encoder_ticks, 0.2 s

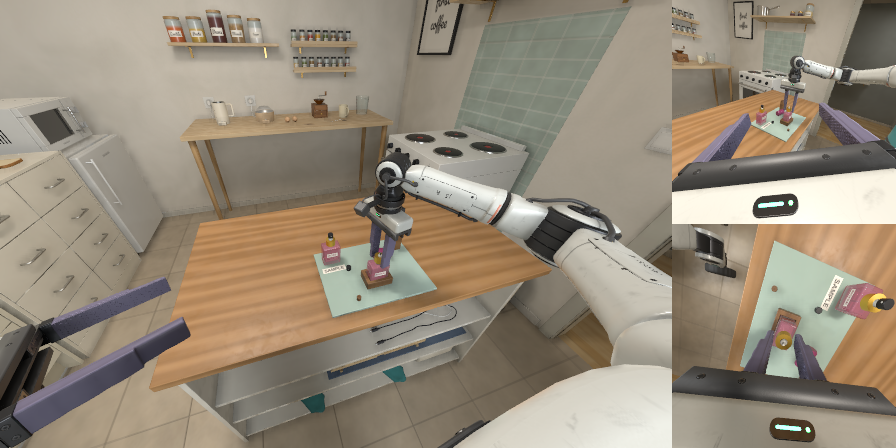R joints 68 53 -64 90 -103 98 -61, 499 -332 903, 0 0 -100, 100 6 0, 39. L joints 3 35 6 130 -78 63 -26, 402 98 1085, 33 -94 -10, -89 -35 29, 128. Torso joints 371. Camera 149 -36 1354, 72 -33 -60, -42 -91 0
2818,2649,1318,3069,871,3160,1358,39,2077,2441,2117,3522,1162,2762,1757,128,371

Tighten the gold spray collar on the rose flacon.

2827,2656,1303,3071,882,3148,1051,39,2077,2441,2117,3522,1162,2762,1758,128,371
